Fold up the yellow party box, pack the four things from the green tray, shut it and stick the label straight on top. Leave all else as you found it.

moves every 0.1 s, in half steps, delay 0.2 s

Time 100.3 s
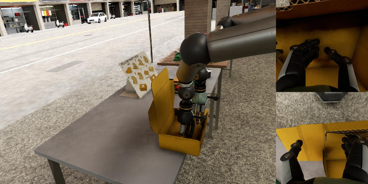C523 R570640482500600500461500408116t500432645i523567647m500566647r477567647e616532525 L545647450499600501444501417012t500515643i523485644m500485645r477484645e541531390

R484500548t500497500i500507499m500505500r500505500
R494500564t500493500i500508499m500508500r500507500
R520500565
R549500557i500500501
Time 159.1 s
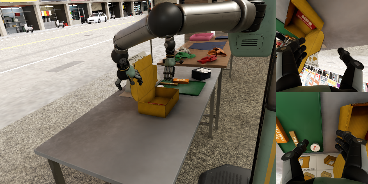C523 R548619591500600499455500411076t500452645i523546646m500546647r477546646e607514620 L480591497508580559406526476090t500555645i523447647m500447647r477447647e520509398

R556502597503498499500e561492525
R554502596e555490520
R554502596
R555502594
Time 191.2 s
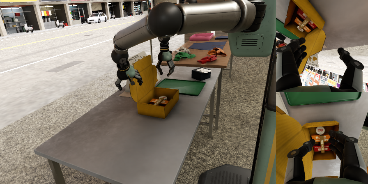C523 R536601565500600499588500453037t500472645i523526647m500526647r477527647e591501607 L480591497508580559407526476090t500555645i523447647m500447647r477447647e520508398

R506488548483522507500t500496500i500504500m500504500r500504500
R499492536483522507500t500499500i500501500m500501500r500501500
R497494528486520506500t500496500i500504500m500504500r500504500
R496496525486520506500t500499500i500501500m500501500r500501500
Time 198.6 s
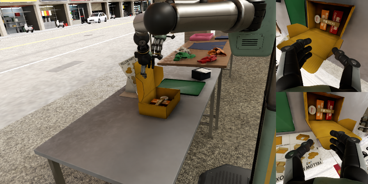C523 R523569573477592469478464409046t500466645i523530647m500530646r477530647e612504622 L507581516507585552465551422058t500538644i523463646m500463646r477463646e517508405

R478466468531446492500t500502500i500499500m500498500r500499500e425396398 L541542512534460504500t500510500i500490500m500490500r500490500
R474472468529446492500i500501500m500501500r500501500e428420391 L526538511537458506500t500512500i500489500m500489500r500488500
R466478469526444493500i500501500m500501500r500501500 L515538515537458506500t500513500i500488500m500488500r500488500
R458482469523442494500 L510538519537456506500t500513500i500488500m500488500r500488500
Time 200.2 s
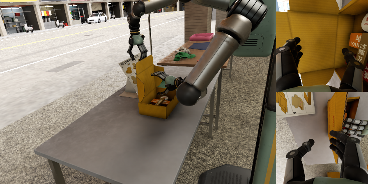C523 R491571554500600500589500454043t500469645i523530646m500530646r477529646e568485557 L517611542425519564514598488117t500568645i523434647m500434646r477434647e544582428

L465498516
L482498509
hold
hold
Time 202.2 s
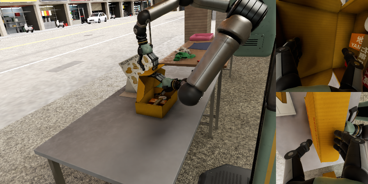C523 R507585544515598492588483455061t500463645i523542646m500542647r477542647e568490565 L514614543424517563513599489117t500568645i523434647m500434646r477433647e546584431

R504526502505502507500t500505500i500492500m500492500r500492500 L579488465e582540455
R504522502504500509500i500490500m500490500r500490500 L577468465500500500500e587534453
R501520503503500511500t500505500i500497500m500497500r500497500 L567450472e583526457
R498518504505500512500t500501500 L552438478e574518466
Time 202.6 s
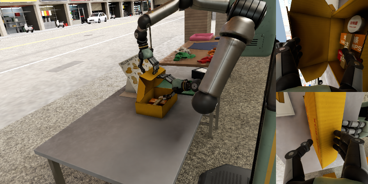C523 R507591544514599494588485454055t500465645i523538646m500538647r477538647e567494565 L528613535424518563513598489117t500568645i523434647m500434646r477434647e559590423

R495518504505500512500t500505499i500499500m500499500r500499500 L534444486e556512479
R495518504505500512500 L514470494e528506490
R497516505506500510500m500498500r500498500 L503492499
R495514504504500509500t500504499i500496500m500496500r500496500
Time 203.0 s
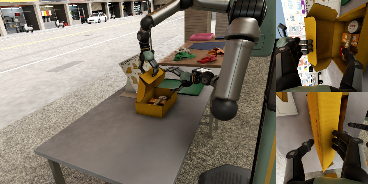C523 R507595544507600497589493454049t500469645i523536646m500536646r477536646e568494569 L538602530424518562514598488117t500568645i523434647m500434646r477434647e575595415

R495510504503502508500
R498510504502500505500
R498510504503500504500t500503500
R495510504
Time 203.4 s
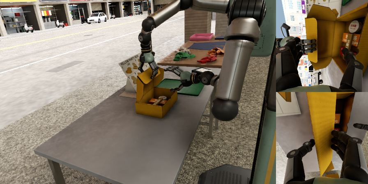C523 R505597545501600499589498454043t500473644i523533646m500533646r477533646e569495571 L537602530424517562513598489117t500568645i523434647m500434646r477434647e575595415

R495508504t500503500i500497500m500497500r500497500
Ri500496500m500496500
Rt500503500r500496500
Ri500497500
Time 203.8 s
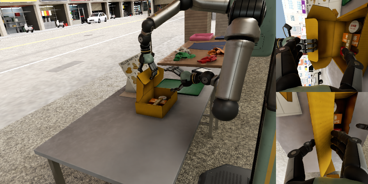C523 R504598545501600500589499454039t500475644i523532646m500532646r477531646e568496570 L537602530424517562513598489117t500568645i523434647m500434646r477434647e575595415

Rt500503500m500497500
Rt500504500i500497500r500497500
Rt500505499i500496500m500497500
Rt500506498m500496499r500496499
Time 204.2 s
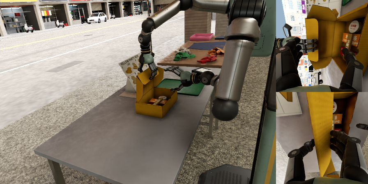C523 R504598546500600500589500454037t500475644i523530646m500530647r477530647e568496571 L537602530424517562513598489117t500568645i523434647m500434646r477434647e575595415

Rt500507498i500495499m500495499r500495499
Rt500508498m500495499r500495499 L504498502
Rt500508498i500495499m500495499r500495499
Rt500509498i500495499m500495499r500495499
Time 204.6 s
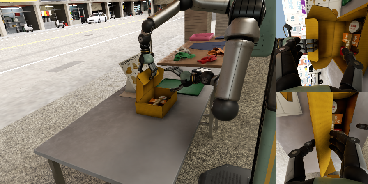C523 R504599546500600500589500454034t500477644i523529646m500529646r477528646e568496571 L537602530424517562513598489117t500568645i523434647m500434646r477434647e575595415

Rt500510497i500494499m500494499r500494499 L502500501
Rt500510497i500494499m500494499r500494499
Rt500511497i500493499m500494499r500494499
Rt500511497i500493499m500494499r500494499
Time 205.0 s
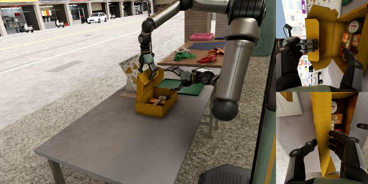C523 R504599546500600500589500454029t500480643i523526646m500526646r477526646e568496571 L537602530424517562513598489117t500568645i523434647m500434646r477434647e576595415

R505496498t500511497i500493499m500493499r500493499
R507494499498500499500t500511496i500492498m500492498r500492498
R507490499t500511496i500492498m500492498r500492498
R505490498t500508497i500495499m500495499r500495499
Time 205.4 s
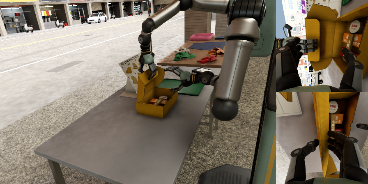C523 R504599545500600500589500454020t500485643i523523646m500522646r477522646e568496571 L537602531424517562513598489117t500568645i523434647m500434646r477434647e576595416

R505490498499500497500t500501500i500500501m500500501r500501500
R505490498t500498501i500502501m500502501r500502501
R505490498499500497500t500497500i500502500m500502500r500502500
R507488499499500497500t500500499i500500499m500500499
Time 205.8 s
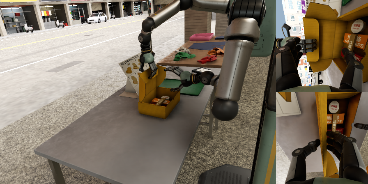C523 R505597545502600499589498454016t500487642i523521646m500520646r477520645e569495571 L537602531424517562513598489117t500568645i523434647m500434646r477434647e576595415

R507486499497500496500t500502499m500499499
R508486497496500495500t500501499i500501500m500501500r500501500 L500496496
R505484498497500494500t500498499i500505500m500505500r500505500 L482486475
R505482498496500491500i500503500m500503500r500503500 L462474451
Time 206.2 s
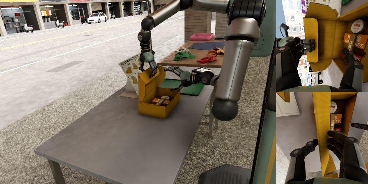C523 R506595545505600498589495454024t500482644i523524646m500523646r477523646e569495571 L537602530424517562513598489117t500568645i523434647m500434646r477434647e576595415

R505482498496500491500t500495500i500505500m500506500r500506500 L447466432
R505482498497500492500t500495500m500503500r500503500 L441464422501500498500e443444419
R503478499497500494500t500490500i500506500m500506500r500506500 L439462421e441432418
R502472501497500494500t500491500r500505500 L439462423498500499500e442418416
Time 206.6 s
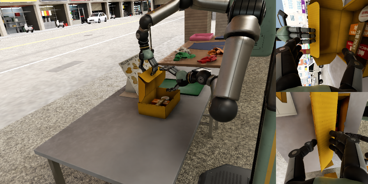C523 R507592544511599494588488454035t500476644i523529646m500529646r477528646e568494568 L528596519424517562513598489117t500568645i523434647m500434646r477434647e570590405

R501460503t500490501i500508500m500505500r500507500 L434462427492508498500
R501448503t500495501i500505500m500502500r500503500 L433464434486518497500t500498500i500501500m500502500r500501500
R501438503501500503500t500494501i500505500m500505500r500504500 L441468449478526495500t500495500i500505500m500505500r500505500
R501436503502500505500t500495500i500504500m500505500r500504500 L450476465473532495500t500492500i500508500m500508500r500508500
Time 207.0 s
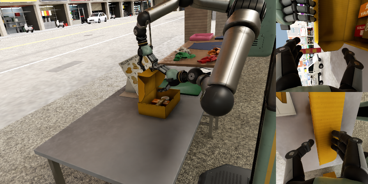C523 R506585544514599493588484454049t500467644i523536646m500534646r477535646e568492565 L514588504427521565514598485117t500568645i523434647m500434646r477434647e557571386

R507446513502510505500t500495500m500505500 L457482478470534493500t500490500i500510500m500510500r500510500
R518468525500528500500t500493500i500505500m500507500r500507500 L463486485469536491500t500491500i500511500m500511500r500511500
R525484538498542499500t500492500i500507500m500508500r500508500 L466488491469538491500t500493500i500511500m500512500r500511500
R529488544496552498500i500505500m500506500r500506500e524492558 L466492496465540489500t500494500i500512500m500511500r500511500
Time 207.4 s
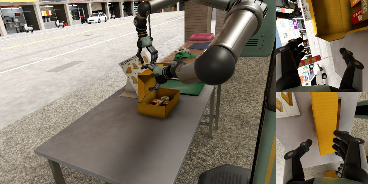C523 R507573546511599493585487449059t500462645i523540646m500539646r477538646e571484567 L504584497445538575511592462099t500560645i523442647m500443647r477443647e547537371

R531486545497556496500t500495500i500502500m500502500r500502500e530490559 L469492500464542488500t500494500i500505500m500505500r500505500
R532486546496560495500e532500564 L470492500463542490500t500493500i500505500m500504500r500505500
R530490547495560497500 L470492500463544490500t500492500
R528496551492560498500 L471494503463544490500t500497500i500504500m500505500r500504500
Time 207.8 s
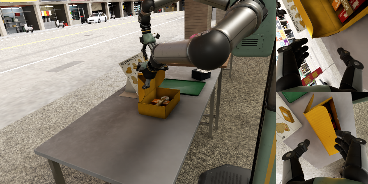C523 R512570555509599488559485421072t500455645i523545646m500545646r477544646e577482580 L497583496471560575502578438082t500553645i523453647m500453646r477453647e544527371

R524502553489558499500e544510568 L472494506461542489500t500502500i500501500m500501500r500501500
R521508556487558500500e547512565 L473496509460542486500t500499500
R519510555486558502500 L476496512459534483500t500501500i500495500m500495500r500495500e418472624
R516518556484558501500 L475502518457516478500e424446634
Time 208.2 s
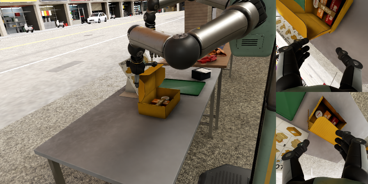C523 R517570565502598478519478404073t500454645i523545646m500545646r477544646e586484596 L491582496498580560485559421076t500550645i523456647m500456646r477456647e530529385

R516520556482558500500 L474504525460498477500i500497500r500496500e438440632
R514522550484556501500 L478510525469484482500t500503500i500496500m500495500r500496500e458454607
R515524544485556499500t500498500i500502500m500502500r500502500 L482512522479476484500t500501500i500498500m500498500r500498500e477466578
R514526534488558494500t500497500r500503500 L482512518484474487500t500505500i500495500m500495500r500495500e486478567
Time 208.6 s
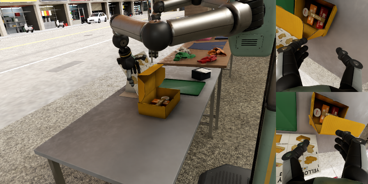C523 R520574577490594468477467408073t500454645i523545646m500545646r477544646e599491611 L485583500517592536487538409080t500550645i523452647m500452647r477452647e515520411

R510528523491556486500t500498500r500502500 L480514517486472488500t500501500i500499500m500499500r500499500e489478564
R502526513495548484500t500496500i500504500m500504500r500504500 L477516518486472488500t500505500i500496500m500496500r500496500e487478568
R496526507496540482500t500498500i500501500m500502500r500502500 L476518519487474491500t500501500i500499500m500499500r500499500e492486568
R495528502499534481500t500495500i500504500m500505500r500505500 L489522530489480494500t500505500i500496500m500496500r500496500e495488563
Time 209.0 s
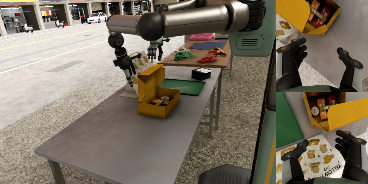C523 R522580583482593467441463429076t500452645i523546646m500546646r477546646e607499619 L481586504521594528509527404087t500553645i523449647m500448647r477449647e511514425

R495528502499532479500t500498500i500501500m500501500r500501500 L504524536495486497500t500501500i500499500m500499500r500499500e498492551
R492526503499530479500t500495500i500504500m500504500r500504500 L520518535499496502500e499494529
R491528500500528482500t500499500i500501500m500501500r500501500e457522473 L528518533500502504500t500497500i500502500m500503500r500502500e500494518
R491532486499522488500t500496500i500504500m500503500r500503500e465530475 L532518530502506505500i500500499m500501500r500500499e502496514
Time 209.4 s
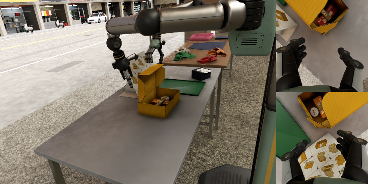C523 R519586585488594469419472448083t500449645i523549646m500550647r477550646e603502616 L479591511522594525523520405092t500555645i523446647m500446647r477446647e510511437

R488524476499514493500t500500501i500501500m500499500r500500501 L525510529502506505500t500491500i500503500m500504500r500503500e501496516
R492514469t500500501i500500501m500499500r500499500 L516502517t500499500i500501500m500502500r500501500e500494513
R497512471499502502500t500501500i500499500m500499500r500499500 Lt500498500i500502500r500502500
R499504481 Lt500492500i500506500m500506500r500506500
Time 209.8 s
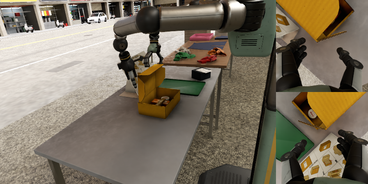C523 R517593582492595470411480460087t500447645i523552647m500551647r477552647e596506612 L484594518519595524519521404085t500551645i523448647m500448647r477448647e510510439

R501500494 L504500497t500502500i500501500m500501500r500501500
Lm500499500
hold
R504498497t500501500i500498500m500498500r500498500 L504500502t500501499i500501500m500501500r500501500
R505500491502502501500t500503500 L510502507t500497500i500502500m500503500r500502500
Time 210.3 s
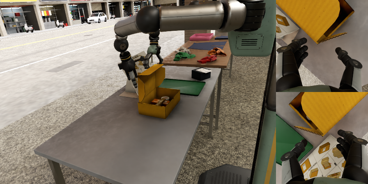C523 R516594579491595470411478461085t500448645i523551647m500551647r477550647e595507612 L484595518519595525519521404081t500550646i523451647m500451647r477450647e510509439

R506504485t500499500i500499500m500499500r500499500 L518502514499502502500t500500499i500501500m500501500r500500499
R507504481502498501500t500502500i500497500m500497500r500497500 L523504516501504503500t500497500i500503500m500502500r500503500
R507504481501498503500t500504500i500495500m500495500r500495500 L524506515503504504500t500495500i500503500m500503500
R509504482496504503500m500495500 L522504509504496500500t500501500i500501500m500501500r500501500
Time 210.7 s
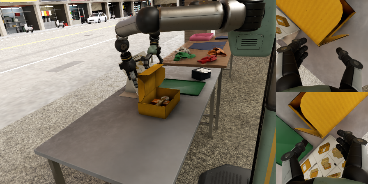C523 R516594577490595470410478461083t500449645i523549647m500549646r477549647e595508612 L486595520519595524518521404081t500550645i523451647m500452647r477451647e510510440

R512504486493510501500t500504500i500495500m500495500r500495500 L520502506505488494500t500498500i500503500m500503500r500504500
R511502488491514500500t500503500i500495500m500495500r500495500 L517502502505486491500t500497500i500505500m500505500r500505500
R508500488489518499500t500505500i500495500m500495500r500495500 L516502499506484489500t500494500r500505500
R511502488487520500500t500503500i500495500m500495500r500495500 L516502499508482488500t500496500i500505500m500505500r500505500
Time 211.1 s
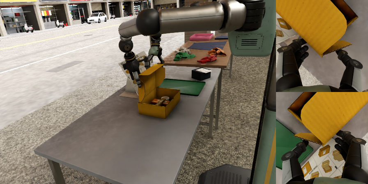C523 R518595574488594469410477464075t500452645i523545647m500545646r477545647e597510613 L490596522519594527521523405078t500549645i523453647m500453647r477453646e510512438

R511500488486520502500t500505500i500495500m500495500r500495500 L519502499510480489500t500495500i500505500m500505500r500505500
R514502487487518504500t500504500i500495500m500495500r500495500 L520502497512480490500t500501500i500505500m500505500r500505500
R517502484486518506500t500507500i500495500m500495500r500495500 L522504496515482492500i500505500m500505500r500505500
R526508480484514514500t500505500i500495500m500495500r500495500 L531510492520486497500i500505500m500505500r500505500
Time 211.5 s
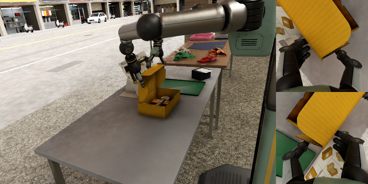C523 R519596571483591462406474479067t500455645i523539647m500539646r477539647e602514617 L493597522522591535535526410068t500545645i523459647m500459647r477459646e510516432

R534512477486506522500t500502500i500499500m500499500r500499500 L543514486524494501500i500505500m500505500r500505500
R544518476492496528500t500504500i500498500m500498500r500498500 L550520478528506508500t500493500i500502500m500502500r500502500
R550524474495486531500m500499500 L551524475529514513500
R548530473497480532500t500506500i500496500m500497500r500497500e563528517 L551532475528520515500t500491500i500502500m500502500r500502500e528526433
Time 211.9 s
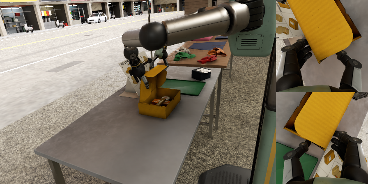C523 R524598567471585455407463491057t500460645i523535647m500534647r477534647e615520623 L499599521521585549544536418064t500546645i523464647m500464647r477464647e513523418

R544536476500478530500t500505499m500496499r500496499 L548536477526524516500t500492499i500506499m500503499r500503499
R541542478501476528500t500505499i500495499 L542542479520526517500t500493499i500508499m500504499r500504499
R537546481502474526500t500505499m500497499r500497499 L539546482519526516500t500493499i500510499m500504499r500504499
R531546484506472523500t500505499i500495499m500498500r500497500 L533548484516528517500t500493499i500510499m500504500r500504500
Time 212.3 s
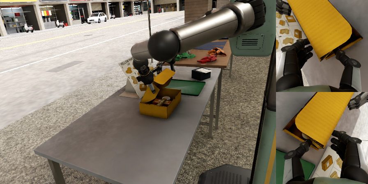C523 R534604561459576449420444480053t500462645i523533647m500532646r477532647e629526627 L509605516520576562528557423057t500541645i523463647m500466647r477466646e519528403

R524538488506476519500i500496500m500498501 L527542487512524515500i500510499
R513522493503488511500t500505499 L515524492506514510500t500497500i500508499m500501500r500501500
Rt500505500i500497500m500498500r500498500 Li500506499
Rm500498500
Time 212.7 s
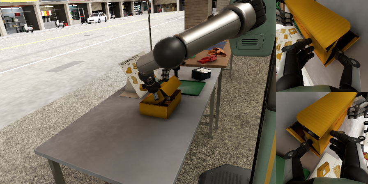C523 R540613558457570443436432464048t500464644i523530646m500529646r477529646e634532628 L516614513523570567506568427049t500537644i523465646m500471646r477471646e522533398

Rt500503500 Li500506500
Rt500502500i500499500 Lt500496500i500508500m500501501r500501501
R503496499500498500500t500501500
R504494502503498499500t500501500i500501500m500501500 L503500499500500500500i500507499m500501500
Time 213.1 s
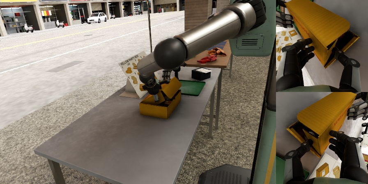C523 R540614558457570443437431463045t500465645i523528646m500527646r477527646e635532628 L516615513523570568504569427049t500537645i523465646m500471646r477471646e522534398

R504492505504498497500t500500499r500501500 Lt500497500
R505492507505498498500t500499500m500502500 Lt500498500i500506499
R505492507t500501500m500501500 Lt500499500i500505499m500499500r500499500
R505492507505498498500t500501500m500501500r500501500
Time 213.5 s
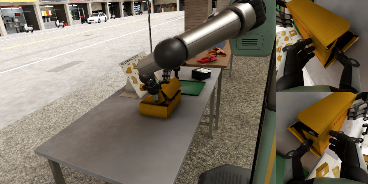C523 R541614558458571444437433461045t500464645i523529646m500528646r477527646e634531628 L516615513523570568504569428047t500537645i523465647m500472646r477472647e523534398

R505492507t500497500i500505500m500506500r500506500 Lt500499500m500498501r500498500
R505492507505500498500t500493500i500509500m500510500r500510500 Lt500500499i500504500
R507490504508502493500t500490500i500512500m500512500r500513500 Lt500501500
R505482496515508488500t500490500i500512500m500511500r500512500 Lm500499500
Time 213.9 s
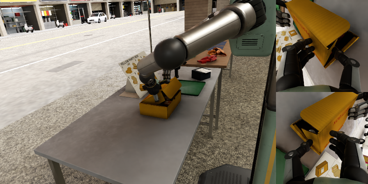C523 R541612560459573446437434458047t500464645i523530646m500529646r477529646e634530628 L516615513523570568504569427048t500537645i523465647m500471646r477471647e522534398

R504474488524516481500m500508500e449466494 Lt500499500i500505499m500500499
R507464483532524474500t500497500 Lt500497500i500507499m500501499r500501500
R510458476536530469500 Lt500496500
R511454470534534468500 Lt500495500i500508499m500502500r500502500
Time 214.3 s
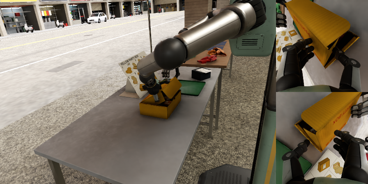C523 R543609560464582457429445456070t500455645i523543646m500542646r477542646e630525628 L516615513523570567504569427051t500539645i523466647m500470647r477470647e522534398

R508460459527534469500t500498500i500502500m500503500r500503500 Li500507499
R497480444508536475500t500497500i500503500m500504500r500504500 Lt500497499i500505499m500501500
R489500434492536480500t500498500i500502500m500502500r500503500 Lt500498500r500499500
R487514434483534485500t500495500i500505500m500504500r500505500 Lt500499500m500499500
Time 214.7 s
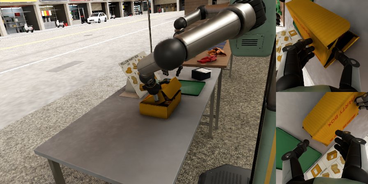C523 R544601555477596485410473466073t500454645i523544646m500544646r477544646e607515620 L516615512523570568504569427048t500537645i523466647m500472646r477471647e522534398

R482518439480532490500t500498500i500502500m500501500r500502500e466524474 Li500505500
R481520445480532492500t500495500i500505500m500505500r500504500 Lt500499500i500504500
R483522451480530492500t500499500i500501500m500501500r500501500 Lt500499500m500499500
R485524456481528493500t500496500i500504500m500504500r500504500
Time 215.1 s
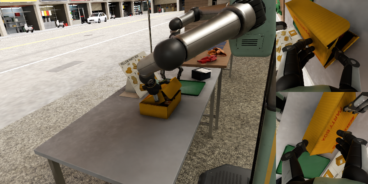C523 R541603541484597481402483492080t500450645i523548646m500548646r477548646e595518612 L516615512523570568504569427049t500538645i523466647m500471646r477471647e522534398

R487520464486522493500t500499500i500501500m500501500r500501500 L503498499i500503500
R491514478492514494500 L500496496497500501500t500499500i500501500
R495510484497506496500t500502500i500499500r500499500 L499492493496500503500t500501500i500499500
R497506489499502497500t500506500i500497500m500498500r500497500 L500492491495502504500m500499500r500499500
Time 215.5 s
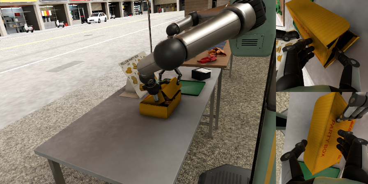C523 R537608531486595472402489514085t500448645i523551646m500551647r477551646e591525608 L516615512523570568504569427049t500538645i523466647m500471646r477470647e523534398

R500504491502502496500t500501500i500499500m500499500r500498500 L500492491
R500504491502502496500t500503500i500496500m500496500r500495500 L497492492496500503500
R499504493502502496500t500503500 L498492490496500503500t500503500i500500499m500497500r500496500
Rt500516499i500490500m500491500r500490500 L498492490495500504500t500507500i500496499m500491500r500491500
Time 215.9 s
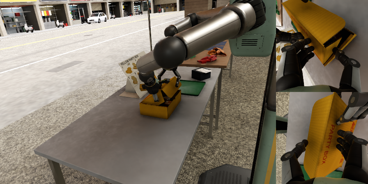C523 R535610528488595471402493518081t500451645i523549646m500550647r477549646e589526605 L515614510522572566503567426052t500539645i523462647m500470646r477470647e523532397

Rt500513500i500493500m500494500r500493501 L494492495495500504500t500503500i500499499m500494500r500494500
R504500500t500507500i500496500m500496500 L486492502496500503500t500505500i500496500m500491500r500492500
Rt500496500r500498500 L473492513t500506500i500494500m500491500r500491500
Rt500490500i500504500m500502500r500501500 L453494530m500491500r500491500e478496543
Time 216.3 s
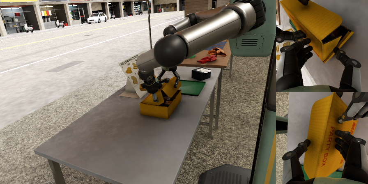C523 R535610527489596473402494519066t500460645i523542646m500544647r477544646e587526603 L514613508520575563501565424061t500543645i523460646m500464646r477464647e523531396

R504502502498500499500t500492500 L438496545497502501500t500504500i500495500e469494565
Ri500503500r500501500 L433500551496502503500t500501500
R502500501t500498500 L438508554493506505500t500497500i500504500m500504500r500504500
L446524560486516511500t500493500i500508500m500508500r500508500
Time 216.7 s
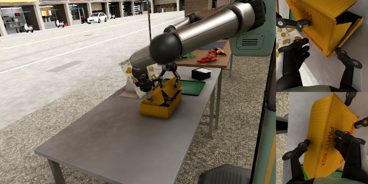C523 R535610527489595472402494519071t500455645i523544646m500544647r477545646e587527603 L504612514521575562500564423075t500548645i523455647m500456646r477455647e518530405

Rr500500501 L459542566479524514500t500490500i500511500m500512500r500511500
L468552574473530517500t500489500i500512500m500512500r500512500
R504500502498498504500t500501500i500499500 L477556571469534520500t500489500i500512500m500512500r500512500
R503502504498496512500t500505500i500497500m500497500r500497500 L482550569471532521500t500488500i500511500m500510500r500511500
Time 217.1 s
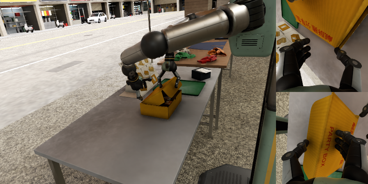C523 R535611527489595472402494519073t500453645i523545646m500545647r477546646e587527603 L492618527522582553488556418064t500543645i523461647m500461646r477461647e512530428

R502506505496494521500t500507500r500496500 L490542562475528518500t500489500i500505500m500505500r500505500
R500510504494492529500i500497500 L506532546484518514500t500495500i500505500m500504500r500505500
R498512504492490532500t500506500i500497500m500497500r500496500 L520524526491508509500t500497499i500501500m500499500r500501500
R498514504492488532500t500505500i500496500m500496500r500496500e555526538 L529526509t500493498i500504499m500504499r500505499
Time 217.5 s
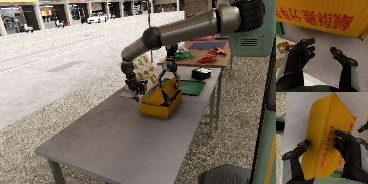C523 R535611528482594470402487516070t500456645i523543646m500543647r477544647e591528606 L488630541521593530462536415040t500531645i523473647m500473646r477473647e516530465

R498514504492486532500t500504500i500496500m500496500r500495500e557526534 L529522504t500497500i500501500m500501500r500501500
R498518504492484532500t500504500i500496500m500496500r500495500 L520512501t500495499i500502500m500502500r500503500
R498516504491484529500t500505500i500496500m500496500r500495500 Lt500501501i500499501m500500501r500499501
R498510504495490518500i500496500m500496500 Lt500501500i500500501r500499500
